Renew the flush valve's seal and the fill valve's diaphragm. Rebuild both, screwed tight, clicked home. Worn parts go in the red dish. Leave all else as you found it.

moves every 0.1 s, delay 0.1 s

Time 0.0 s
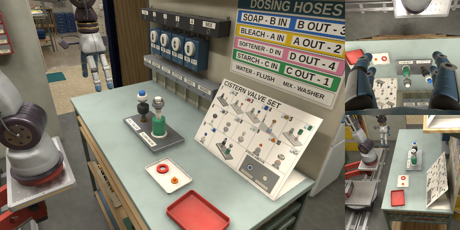C530 R437565433500600500446500584126t518426647i518574647m482574647r482426647e345499409

hold
R501501501500503500500t500504500i500496500m500496500r500504500
R503502503500509500500t500507500i500493500m500493500r500507500
R507504506500520500500t500510500i500490500m500490500r500510500
R512506509500532500500t500510500i500490500m500490500r500510500
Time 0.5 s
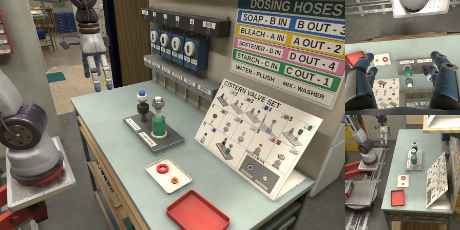C530 R437565433500600500453500588121t518431647i518568647m482568647r482432647e346499409

R517509513500543500500t500509500i500489500m500489500r500511500
R520511515500552500500t500507500i500489500m500489500r500511500
R521512517500558499500t500505500i500489500m500489500r500511500
R522512517500561499500t500505500i500489500m500489500r500511500
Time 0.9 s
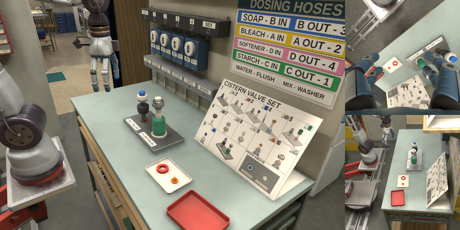C530 R444569439500600500514500599097t518443647i518555647m482555647r482445647e353497410

R522512518500561499500t500506500i500489500m500489500r500511500
R522512517500560500500t500507500i500489500m500489500r500511500
R521512517500560500500t500508500i500489500m500489500r500511500
R522513517500561499500t500509500i500490500m500490500r500510500
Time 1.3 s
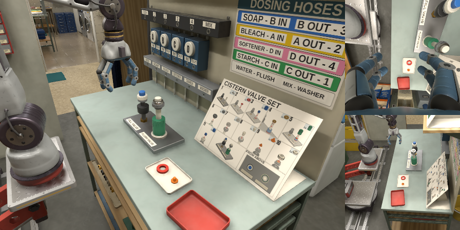C530 R453574446499600499583501556077t518450647i518543647m482543647r482457647e365495412

R522512518500561499500t500509500i500495500m500495500r500505500
R522512517501560499500t500509500i500496500m500496500r500504500
R522512517501560499500t500509500
R522512517500560499500t500505500
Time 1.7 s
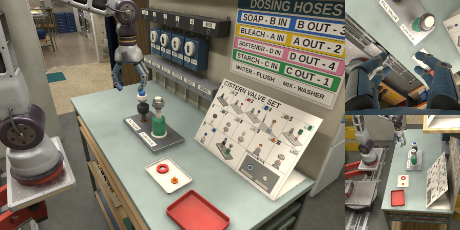C530 R462579453500600500597500475059t518461647i518535647m482535647r482465647e376495417

R522513518500561499500t500501499i500497499m500497499r500503499
R522512518500561499500t500502500i500499500m500499500r500501500
R522512518500560499500
R522512517500560499500t500502500i500501500m500501500r500499500
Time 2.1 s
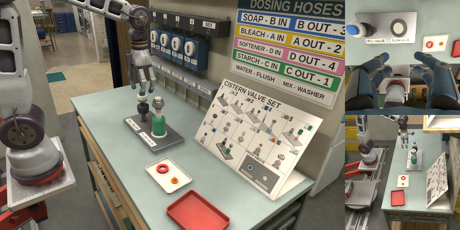C530 R471584460500600500546500411052t518465647i518533647m482533647r482467647e387495422

R522512517501560499500
R522512517501560499500
R520512516500556499500
R517510514500550500500
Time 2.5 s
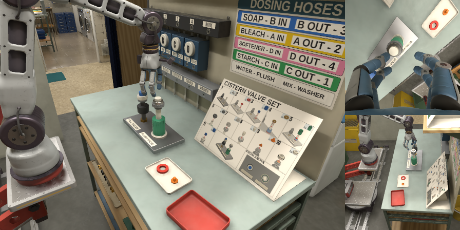C530 R480589467500600500465500406052t518466647i518534647m482534647r482466647e397498427

R513508511500538500500
R509505507500525500500
R505503504500513499500
R502500501500506499500
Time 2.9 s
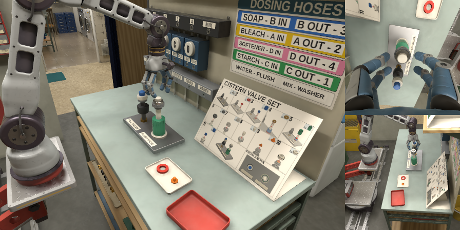C530 R484592471500600500426499433052t518466647i518534647m482534647r482466647e404500431

hold
hold
hold
R499506500
R498513501
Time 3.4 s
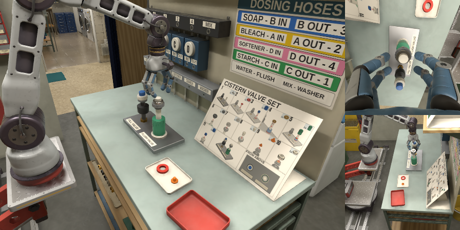C530 R485592471500600500424500435052t518466647i518534647m482534647r482466647e404500431

R498524501
R498531500t500502500i500498500m500498500r500502500
R499529500t500505500i500495500m500495500r500505500
R499520500
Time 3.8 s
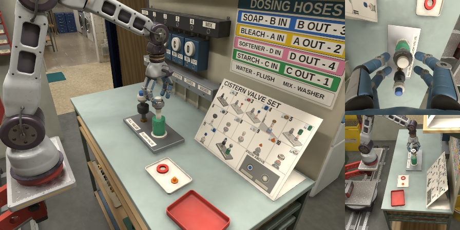C530 R484600471500600500424500435052t518466647i518534647m482534647r482466647e406501432

R500509500t500505500i500495500m500495500r500505500
R500504500t500505500i500495500m500495500r500505500
Rt500505500i500495500m500495500r500505500
Rt500505500i500495500m500495500r500505500
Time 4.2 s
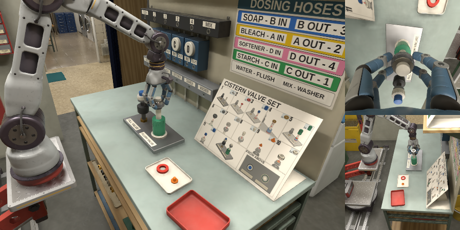C530 R484605471500600500424500435040t518472647i518529647m482529647r482472647e408501433

Rt500499500i500500499m500500499r500505500
Rt500514495i500480493m500480493r500520493
Rt500528488i500461482m500461482r500538482
Rt500533484i500454476m500455476r500544475
Rt500534483i500452472m500453473r500547472
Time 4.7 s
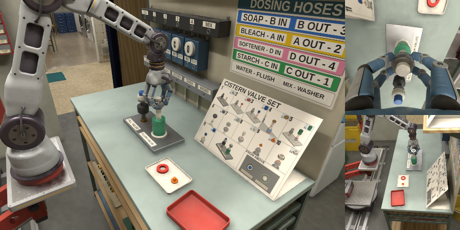C530 R484606471500600500424500435033t519476646i518526646m482525646r482476646e408501433

Rt499528487i500459479m500460480r500540479
hold
R500499500500493500500t498533483i500452472m500455473r500546472
R500499500500480500500t498534482i500451470m500453471r500547470
R501499500500464500500
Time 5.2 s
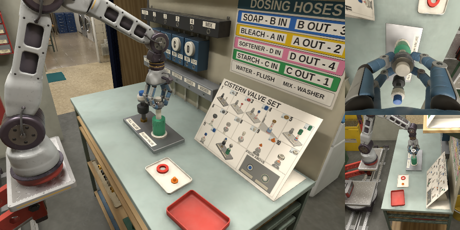C530 R484606471500600500426500432031t520477645i518525646m482523645r482477646e408501433

R501499500500449500500
R501499500500439501500
R501499500500436501500
R501499500500436500500
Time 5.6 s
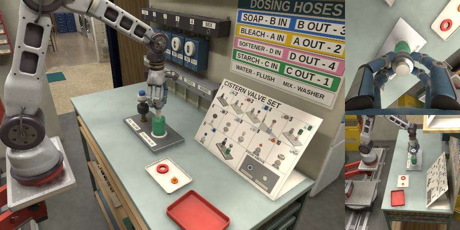C530 R484606471500600500481500402031t520478645i518525646m482523645r482477645e408501433

R501499500501436500500
R501499500501436500500
R501499500500436500500
R501499500500436500500
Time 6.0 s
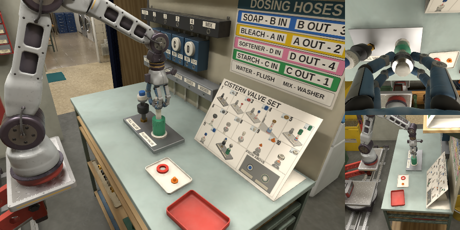C530 R484606471500600500564500423031t520478645i518525646m482523645r482477645e408501433

R501499500500436501500
R501499501500436501500
R501499501500436500500
R501499501500436500500i501452470m501454471r501547470
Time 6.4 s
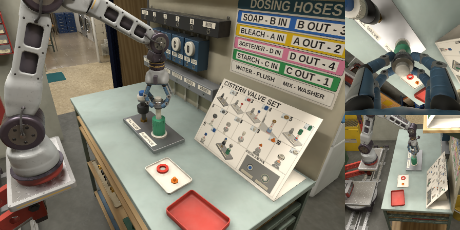C530 R484606471500600500600500501031t520478645i518525646m482523645r482477646e408501433

R501499501500436500500i501452471m501454472r501547471
R501499501500436501500i501452471m501454472r501547471
R500499501500437501500i501452471m501454472r501547470
R500499501500437500500i502452471m502454472r502547471
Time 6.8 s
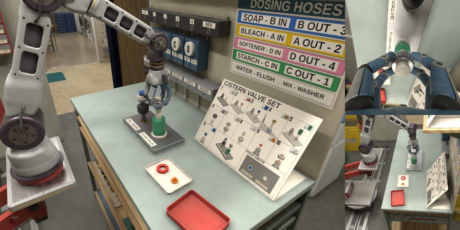C530 R484606471500600500563500578031t520478645i518525646m482523645r482477646e408501433

R500499501500436500500i502452471m502454472r502547471
R500499501500436500500i502452471m502454472r502547471
R500499501500436500500i502452471m502454472r502547471
R500499500500436500500i502452471m502454472r502547470
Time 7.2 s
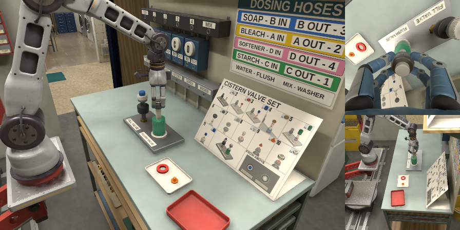C530 R484605471500600500480500598031t520478645i518525646m482523645r482477646e408501433

R500499500499436500500i502452471m502454472r502547471
R500499500499437500500t498518493i501472489m501474489r501527489
R500499500500437500500t500499500i500499500m500499500r500501500
R500499500500442500500i500500501m500500501r500500501
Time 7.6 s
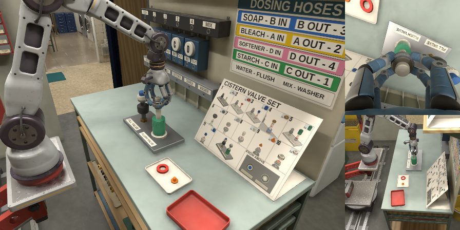C530 R484605471500600500411500546031t520478645i518525646m482523645r482477646e408501433

R500499500500452500500i500499500m500499500r500499500
R500500500500468500500t500500499i500499500m500499500
R500500500500485500500i500499499m500500499r500500499
Rt499496500i500503499m500504499r500496499
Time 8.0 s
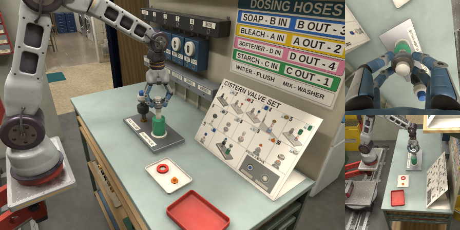C530 R484605472500600500402500482036t521475646i518528647m482526646r482475646e408501433

Rt499493501i500505500m500506500r500493500
Rt498492501i500506500m500507500r500492500
R500500500500502500500t498496501i500503501r500496501
R500500500500514500500i500501500m500502500
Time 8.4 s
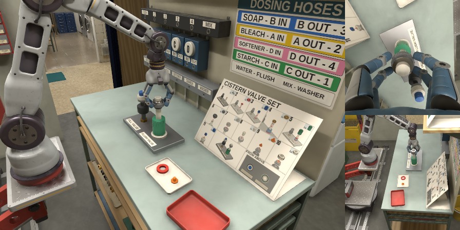C530 R484605471500600500402500478047t520469646i518532646m482531646r482469646e408501433

R500501500500528500500i500499500
R500501499500544500500m500499501r500501500
R500500499500556500500
R500499499500562500500
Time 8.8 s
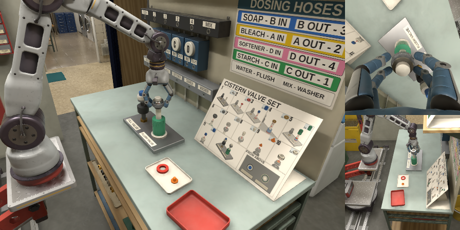C530 R484605471500600500401500513049t518468646i518533646m482533646r482467647e408501433

R500500500500563500500
R500500500500564500500
R500500500500564500500
R500500500500564500500
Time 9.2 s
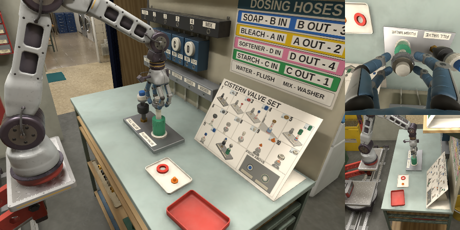C530 R484605471500600500446500584048t518468646i518532646m482532647r482468647e408501433

R500500500500563500500
R500500500500563500500
R500500500500564500500
R500500500500564500500
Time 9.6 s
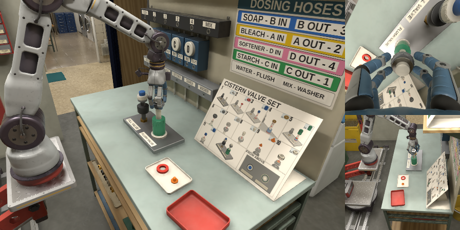C530 R484605471500600500530500595048t518468646i518532646m482532647r482468647e408501433

R500500500500564500500
R500500500500563500500
R500500500499563500500
R500500500499563499500
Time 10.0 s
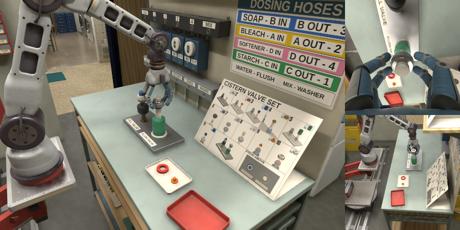C530 R484605471500600500593500537048t518468646i518532646m482532647r482468647e408501433

R500500500500564499500
R500500500500564499500
R500500500500564500500
R500500500500563500500
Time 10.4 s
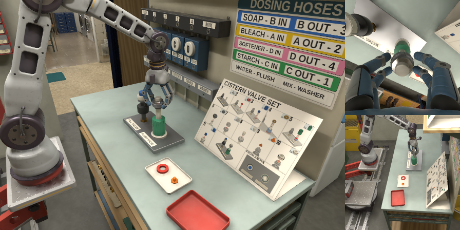C530 R484605471500600500587500451048t518468646i518532646m482532647r482468647e408501433

R500500500500563500500
R500500500500564499500
R500500500500564499500t500502500i500499500m500498500r500502500
R499500500500563499500t500505500i500495500m500494500r500505500
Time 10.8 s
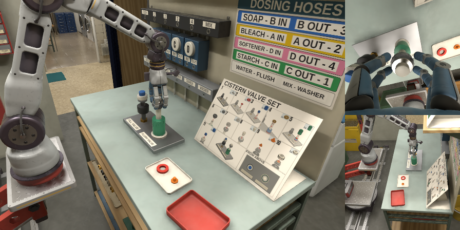C530 R484605471500600500518500402048t518468646i518532646m482532647r482468647e408501433

R500500500500561500500
R500500500500553500500t500505500i500495500m500494500r500505500
R501500500500538500500t500505500i500495500m500494500r500505500
R500500500500509500500t500505500i500495500m500499499r500505500
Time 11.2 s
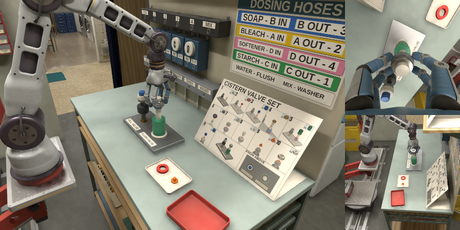C530 R484605471500600500440500420039t518473647i518528646m482528647r482472647e408501433

R500500500500481500500t500499500i500495500r500499500
R500500500500458500500t500504498i500493498m500491497r500507498
R500500500500444500500t500510497i500487496m500483495r500515495
R500500500500438500500t500512497i500486496m500482496r500517495
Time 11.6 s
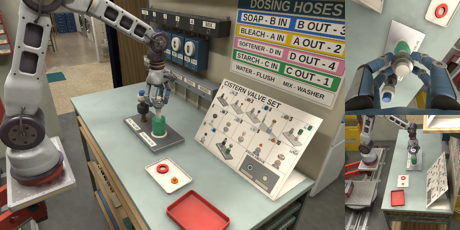C530 R484605471500600500451500413036t518474647i518526647m482527646r482473647e408501433

R500500500500436500500t500512497i500484495m500482495r500518495
R500500500500436501500t500513496i500482494m500480494r500520494
R500500500500436501500m500479493r500521493
R500500500500437500500
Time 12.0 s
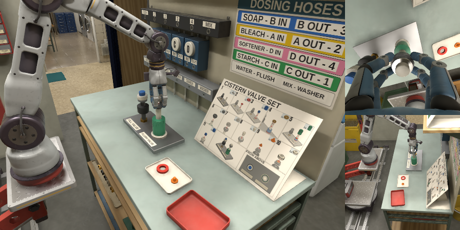C530 R484605471500600500536500407033t519476646i518525646m482525646r482475646e408501433

R500500500500437500500i500482494
R500500500500436500500
R500500500500436501500
R500500500500436500500
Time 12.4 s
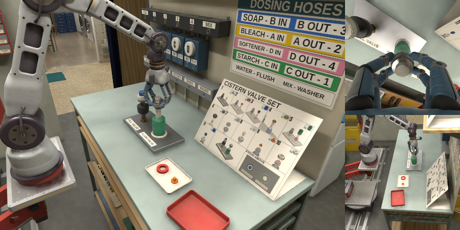C530 R484605471500600500595500468032t519476646i518524646m482525646r482475646e408501433

R500500500500437500500
R500500499500437500500
R500500499500436501500
R500500500500436501500
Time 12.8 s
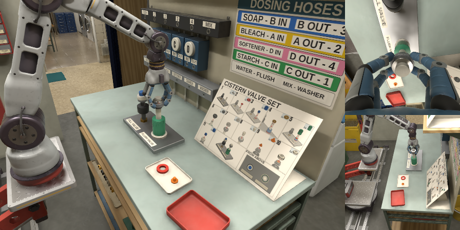C530 R484605471500600500585500553032t519476646i518524646m482524646r482475646e408501432

R500500500500436500500
R500500500500437500500
R500500500500437500500
R501500500499436500500
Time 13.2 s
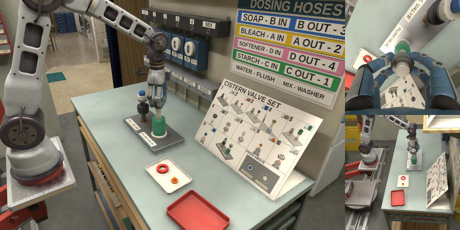C530 R484605471500600500513500599032t519476646i518524646m482524646r482475646e408501432

R501500500500436500500
R501500500500436500500
R501500500500437500500t499510497i501486496m501485496r501515496
R501500500500436500500t500503499i500495499m500495499r500505499
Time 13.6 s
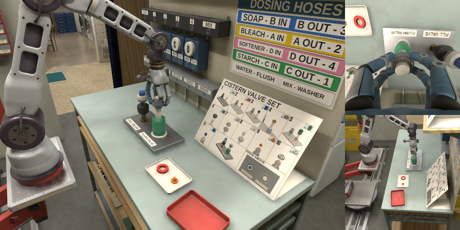C530 R484605471500600500432500573032t519476646i518524646m482524646r482475646e408501432

R501500500500438500500t500499500i500501500m500500501r500499500
R500500500500447500500m500501500
R500500500500460500500t500499500r500499500
R500500500500477500500t500499500i500500499m500500499r500499500
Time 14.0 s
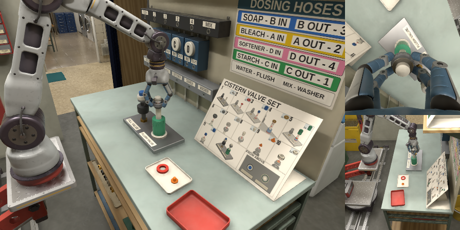C530 R484605471500600500400500499036t519475646i518527646m482527647r482473647e408501432

Rt500497500i500502500m500502500r500497500
Rt500494500i500505500m500506500r500494500
Rt499494500i500506500m500506500r500495500
Rt499496500i500504500r500498500
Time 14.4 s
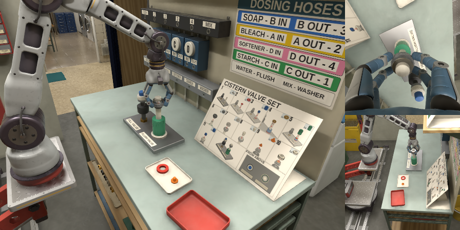C530 R484605471500600500402500479041t519471646i518528646m482529647r482471647e408501432

R500500500500507500500t499499500m500501500
R500500500500520500500
R500500500500537500500
R500500500500551500500
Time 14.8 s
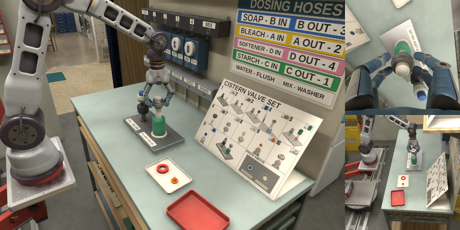C530 R484605471500600500400500490048t518468646i518532646m482533647r482468647e408501432

R500500500500560500500
R500500501500563500500
R500500501500563500500
R500501500499563500500
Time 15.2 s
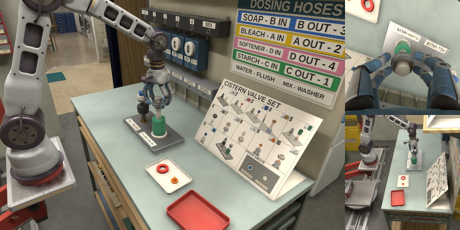C530 R484605471500600500422500563048t518468646i518532646m482532647r482468647e408501432

R500501500500564500500
R500500500500564500500
R500499500500564500500
R500500500500563500500
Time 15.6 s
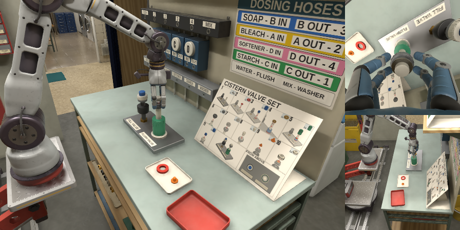C530 R484605471500600500499500600048t518468646i518532646m482532647r482468647e408501433

R500500500500563500500
R500500500500563499500
R500500500500564499500
R500500500500564500500
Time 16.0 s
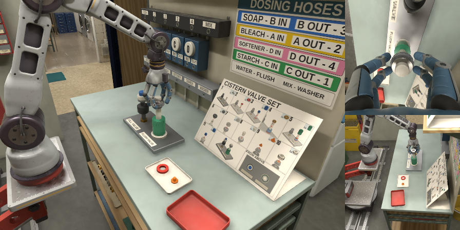C530 R484605471500600500576500565048t518468646i518532646m482532647r482468647e408501433

R500500500500564500500
R500500500500563500500
R500500500500563500500
R500500500500564500500
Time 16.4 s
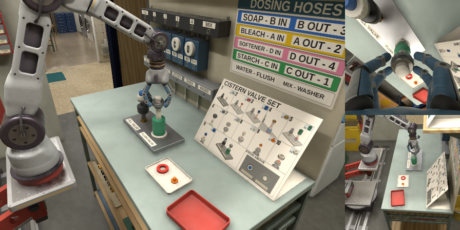C530 R484605471500600500598500482048t518468646i518532646m482532647r482468647e408501433

R500500500500564499500
R500500500500563499500
R500500500500563500500
R500500500500564500500
